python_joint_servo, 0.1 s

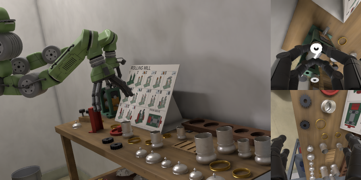R joints 45 -26 96 53 122 145 77, 380 -500 183, 14 -15 -98, 99 1 14, 126, tips 18 -74 147, 18 74 147, -18 74 147, -18 -74 147. L joints -23 51 37 14 48 -137 102, 629 -14 173, -5 9 -99, -88 -48 0, 19, tips 19 18 146, 18 -17 146, -18 -7 147, -18 5 147. Torso joints 701. Base. Camera -193 -1706 430, 48 86 -16, 84 -51 -17
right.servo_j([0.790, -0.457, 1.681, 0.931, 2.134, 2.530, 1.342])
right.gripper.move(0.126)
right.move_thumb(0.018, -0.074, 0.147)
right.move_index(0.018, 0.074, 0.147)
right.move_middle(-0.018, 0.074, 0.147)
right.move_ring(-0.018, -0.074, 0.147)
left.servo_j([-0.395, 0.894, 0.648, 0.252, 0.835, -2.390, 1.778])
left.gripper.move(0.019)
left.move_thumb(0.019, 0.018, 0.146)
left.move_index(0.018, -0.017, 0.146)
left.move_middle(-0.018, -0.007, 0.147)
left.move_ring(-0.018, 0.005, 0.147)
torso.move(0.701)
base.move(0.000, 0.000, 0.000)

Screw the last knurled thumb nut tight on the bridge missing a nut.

left.servo_j([-0.395, 0.893, 0.650, 0.252, 0.836, -2.391, 1.779])
left.gripper.move(0.001)
left.move_thumb(0.019, -0.014, 0.127)
left.move_index(0.018, 0.028, 0.115)
left.move_middle(-0.018, 0.035, 0.111)
left.move_ring(-0.018, -0.038, 0.110)
